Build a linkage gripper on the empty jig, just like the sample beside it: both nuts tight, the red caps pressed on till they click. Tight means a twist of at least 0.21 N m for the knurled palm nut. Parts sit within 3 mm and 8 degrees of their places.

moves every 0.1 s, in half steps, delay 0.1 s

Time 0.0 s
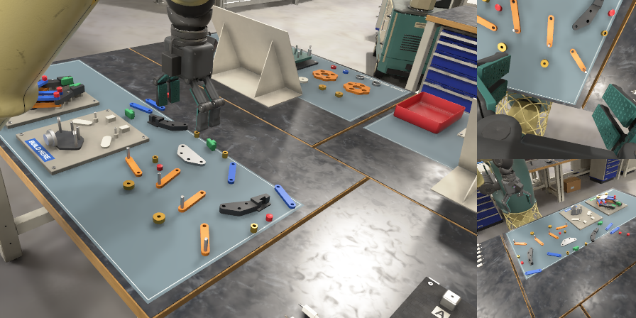C533 R479593435500600500570500428112e480492323

hold
B500500504
B500500515
B499500530
R497500505 B499500543
B499500554
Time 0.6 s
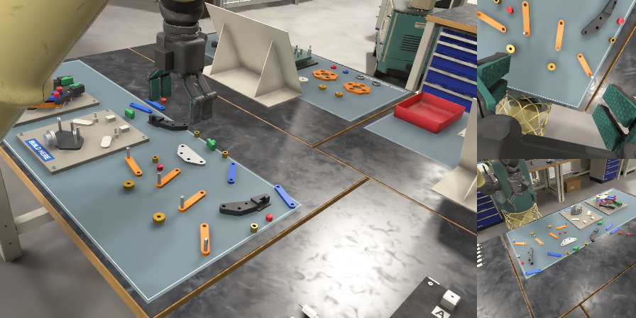C533 R470593445500600501575501434112e481492334

B498500563
R498500502 B498500569
B498500572
B498500571
B499500567
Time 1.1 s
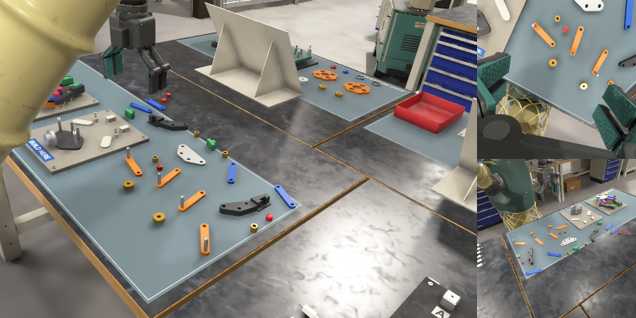C533 R440593473500600500590500456112e478491368

B499500560
B499500550
B499500537
R502498498 B499500523
hold
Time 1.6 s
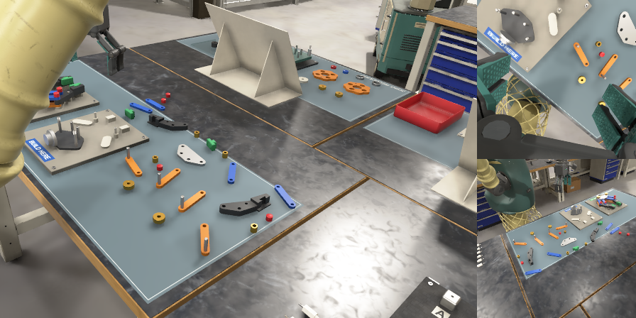C533 R416593486500600500596500472112e472491389

R504500497
hold
hold
hold
R520512483500500500460
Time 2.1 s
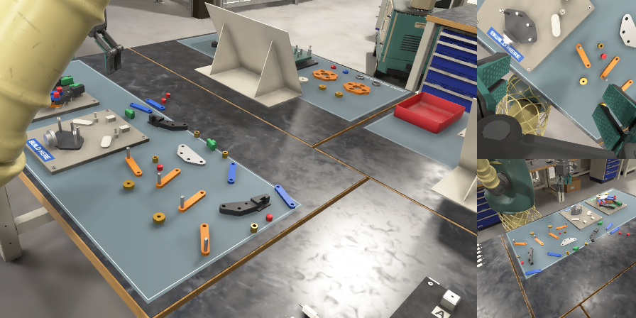C533 R417593486500600500596501472112e472491389

R542526461500498500460
R564538441500494500460e557520448
R578546429500490500460e571530436
R583552424500486500466e576536427
R583552422500484498500e573540426
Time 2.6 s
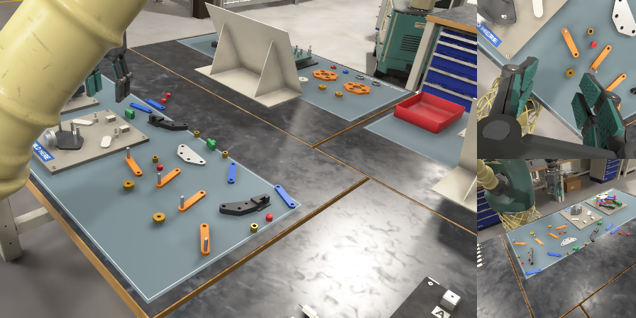C533 R434604470499600501598501479043e488498374

R583552422498486498500e571546424
R585552424498486498500e568552418
R585552424500486498500e565558413
R585552422500486498500e564564409
R585550422498486498500e560570405
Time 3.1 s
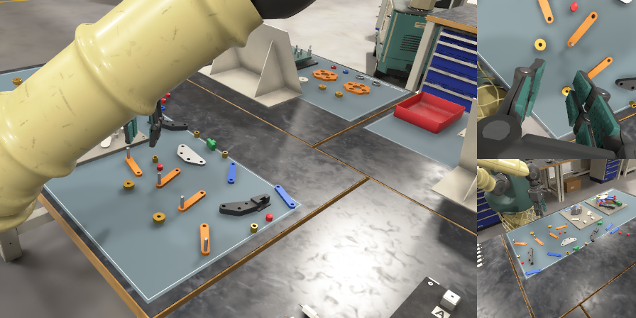C533 R458619449499600501600501493040e508514350

R581548426498486498500e552574405
R560536446498490498500e537562429
R537522466497494496500e541574451
R526516476497494496500e554610459
R526516476e558636456
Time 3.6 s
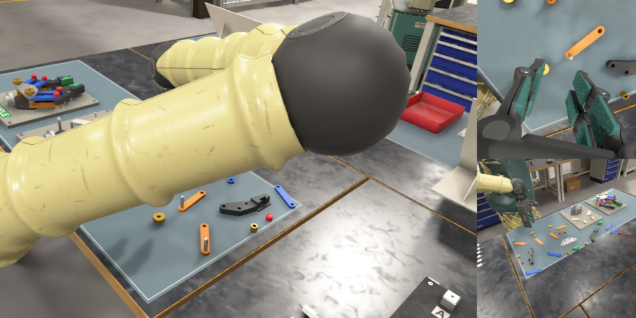C533 R472628436499600501600501501040e519532333

R530518475500498498500e548640460
R528518475500496498500e537638464
R527516478500496498500e527636465
R528518475498496498500e519640469
R532520473498496498500e511644470
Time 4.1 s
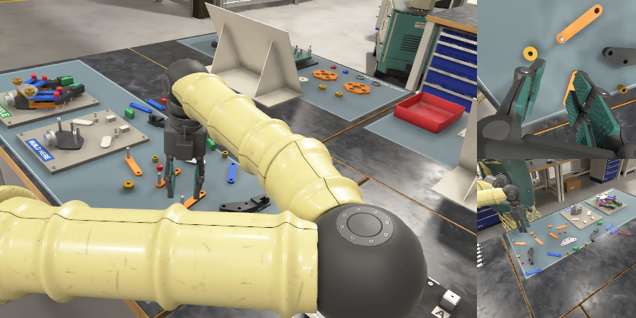C533 R481633429499600501600501506040e532580319

R534520470498496498500
R534520470498496498500e493616469
R532518471e487598470
R532518471e485576468
R523512480e490540475
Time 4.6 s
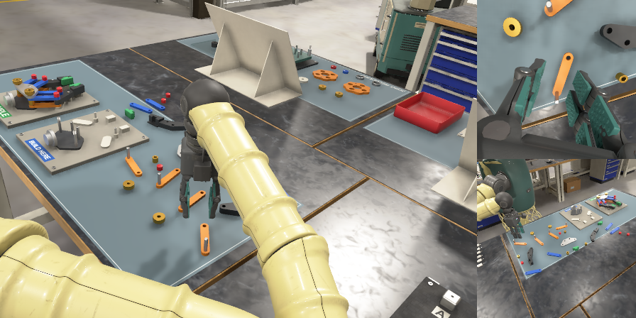C533 R490639420499600501600501509040e529612311

R511504492
R502498500
hold
hold
hold
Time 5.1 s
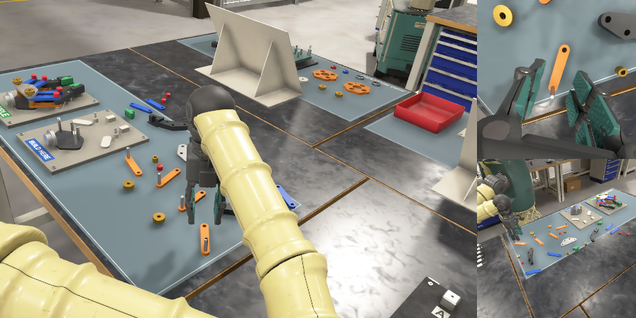C533 R491639419500600500600500508040e529613310

R502520500500498500492e498504488
R504542497e495504481
R503556495e494500477
R502556498e497490478
R500544500500498498500e500488486
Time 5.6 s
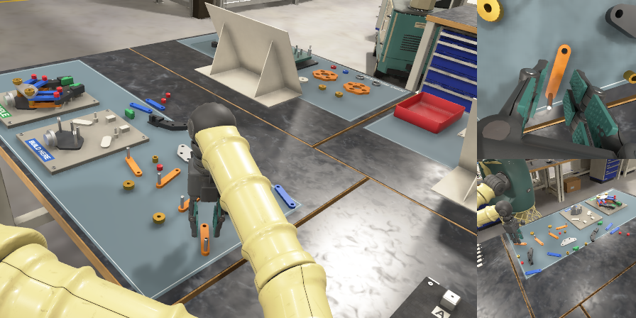C533 R492651419499600500600501509032e528612306

R498526500e501494492
R498512500e501498492
Re500502498
R500500500
hold
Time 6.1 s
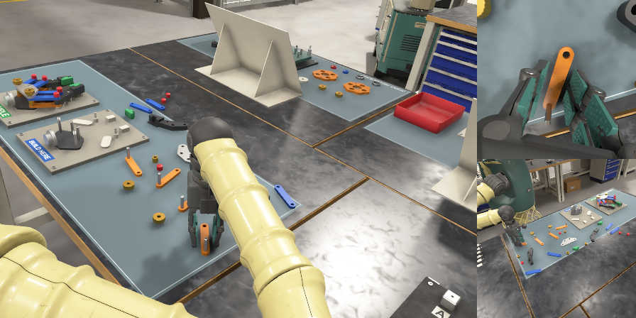C533 R492655419500600500599500510032e528611305

hold
R498498500500500500468
R498500500
hold
hold
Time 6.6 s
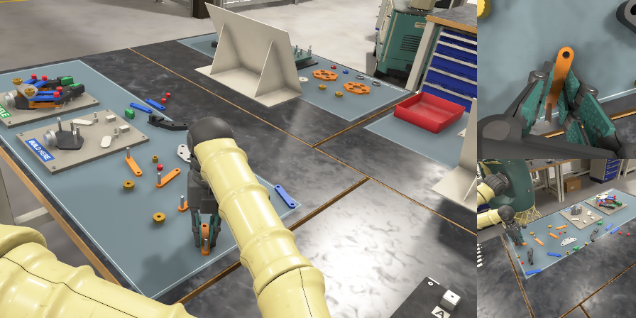C533 R492655419500600500599500510018e528612305

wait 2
R500474500
R498446500
R494424503500498500500
R489414510500494500500
R474424526500486500500
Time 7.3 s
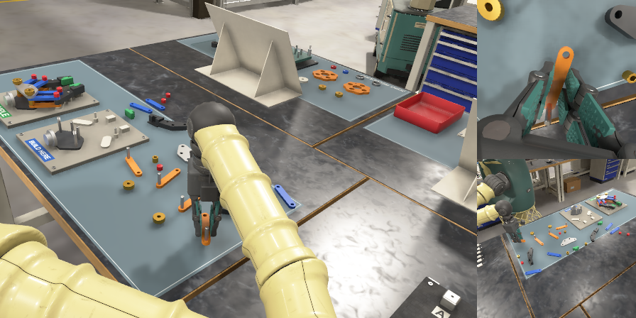C533 R492642419500600501599500511018e529607308

R454444544498478500500
R438468556498466500500
R429484564500458502500
R426494568502454502500
R424498571502450502500e491386607
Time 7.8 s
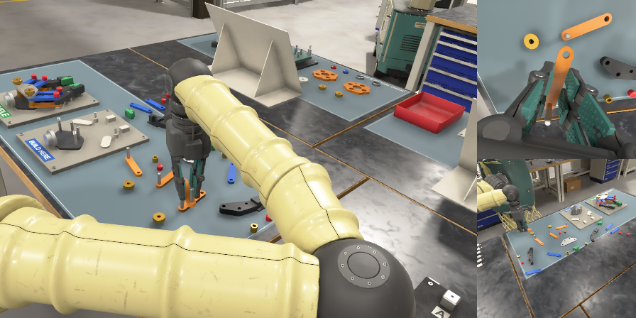C533 R477631433501600499592500540018e533572330

R421500573500450502500e484398614
R417500576500448502500e475404621
R415500578502446502500e469418622
R412500581503444504500e463434625
R412500583501444504500e457446626
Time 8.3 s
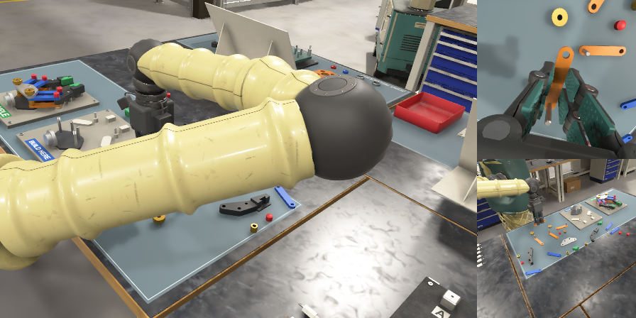C533 R455631454501600499562500578018e525547365

R412502583502444502500e451458625
R412502583502444502500e448468620
R410500583502444502500e444478618
R410500583502444502500e443488612
R412502583502444502500e438494609
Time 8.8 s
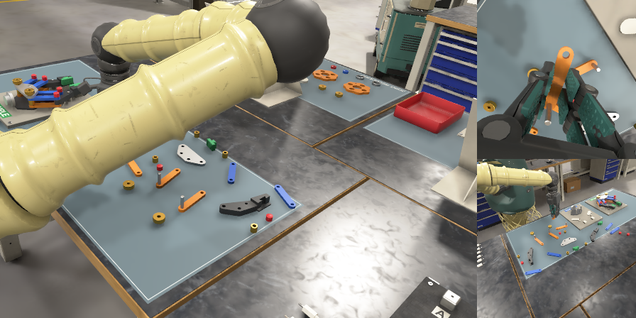C533 R433631474501600499519500598018e513539392

R414502581500448502500e437500603
R415502578500460502500e436502595
R426506568502472502500e442504580
R449512549502486500500e462508555
R472516527502496500500e477510534
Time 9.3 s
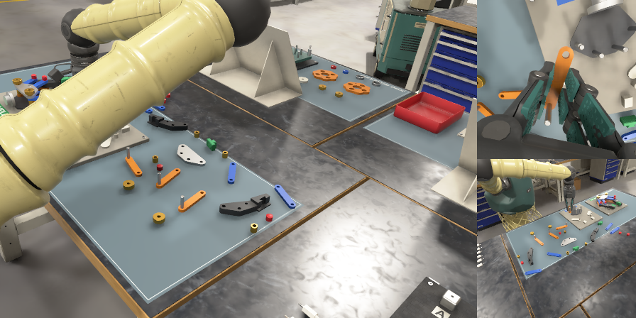C533 R409632497500600499476501597018e494538422

R490512512e492506513
R498508502e498502502
hold
hold
hold
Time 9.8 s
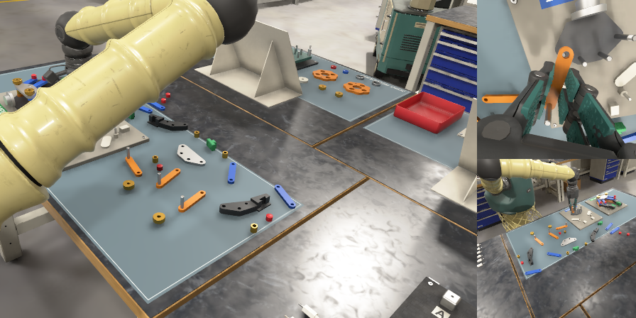C533 R407634499500600500476500597018e492539424

hold
R502506500
R504510499500500502500
R504510499
R504508497
R502510500
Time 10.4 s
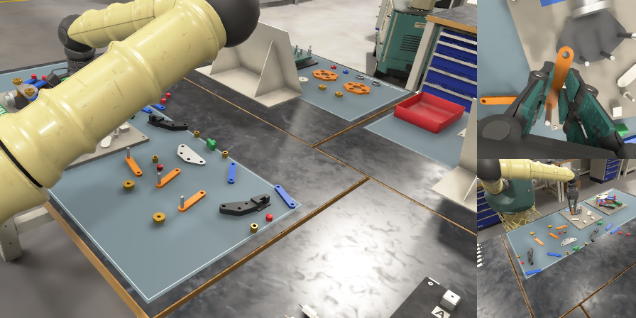C533 R408636499499600500476500597018e493540424

R500510500
R498510500
R498510500
R498510500
R500510500
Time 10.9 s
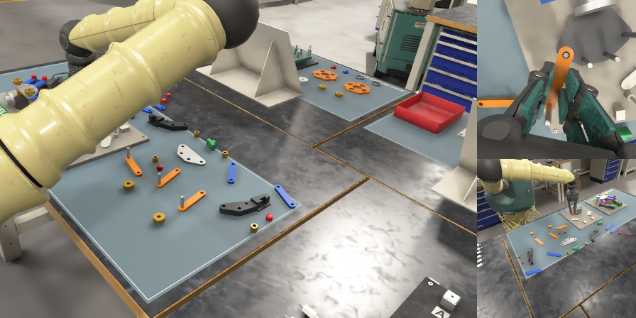C533 R408639499500600500476500597018e493541425

R500512498
R500512498
R498510500
R498510500e503512506
R498510498
